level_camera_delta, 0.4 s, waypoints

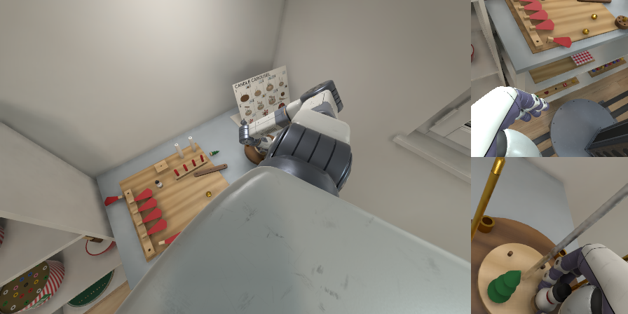R 160 709 547, 8 100 6, 95 -9 28, 17, tips 14 30 124, 24 63 125, 6 61 124, -10 42 59, -22 40 54. L -262 515 -301, 68 74 1, 41 -37 -83, 96, tips 15 12 123, 21 -106 124, 4 -106 125, -13 -107 122, -28 -104 102. Base. Head -58 55. Camera 1521, 0 82 57, 100 0 0

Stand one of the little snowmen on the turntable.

R500502500500500500485t502505500i500498499m501498499r500500500l501500501 L500501500 B500499500 E500500
